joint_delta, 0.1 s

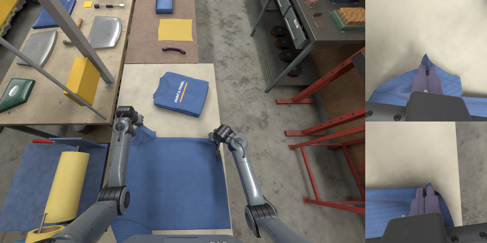R joints 0 7 -8 89 -38 -80 46, 427 -192 43, 10 0 -99, 1 -100 0, 4. L joints 11 1 3 81 -3 -86 0, 517 268 80, 10 0 -99, 1 -100 0, 4. Torso joints 614. Base. Head 0 69. Camera 216 0 901, 36 0 -93, 0 -100 0

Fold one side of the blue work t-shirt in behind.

R469510499550501509507496 L454495504591498475499496 B500500500
